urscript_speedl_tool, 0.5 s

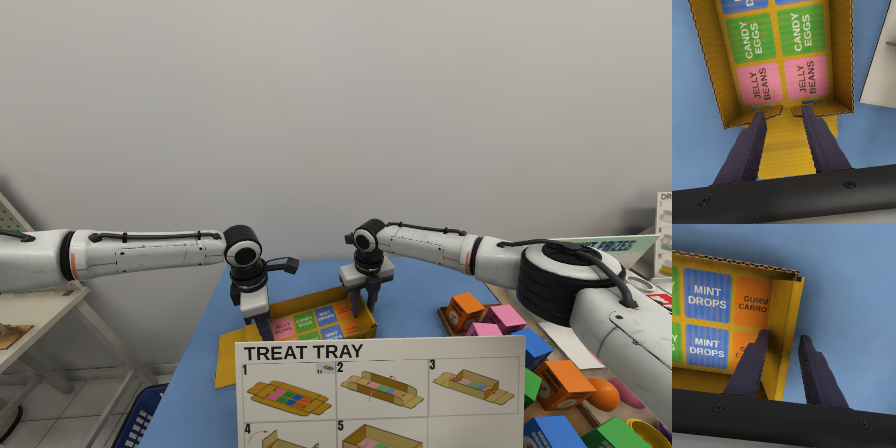R 75 546 403, -1 100 0, 95 1 33, 36. L -169 510 326, 1 100 2, 32 2 -95, 44. Base. Camera 1379, 0 54 84, 100 0 0

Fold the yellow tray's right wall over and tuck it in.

speedl(in_tool([0.001, 0.001, 0.004, 0.00, 0.00, 0.00]), a=5) # right
rq_move(240) # right
speedl(in_tool([0.000, 0.000, 0.000, 0.00, 0.00, 0.00]), a=5) # left
rq_move(163) # left
set_base([0.000, 0.000, 0.000])
